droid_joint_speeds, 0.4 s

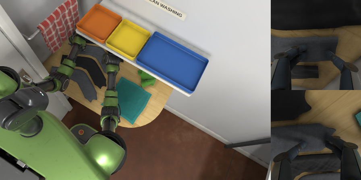R joints -30 30 72 20 -67 148, 604 124 22, 0 0 -100, -50 -87 0, 50, tips 0 -34 145, 12 33 147, -12 33 147. L joints 11 28 75 -41 -100 -89, 624 400 22, 10 3 -99, -31 95 0, 50, tips 0 34 145, 12 -33 147, -12 -33 147. Torso joints 579. Base. Camera 67 -257 1284, 36 9 -93, 50 -86 11

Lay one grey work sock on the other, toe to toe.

[0.00, 0.00, -0.04, 0.01, 0.03, -0.01, 0.60, 0.000, 0.000, 0.000, 0.000, 0.000, 0.000, 0.000, 0.000, 0.000, 0.00, -0.01, -0.03, 0.00, 0.02, 0.02, 0.60, 0.000, 0.000, 0.000, 0.000, 0.000, 0.000, 0.000, 0.000, 0.000, 0.000, 0.000, 0.000, 0.000]
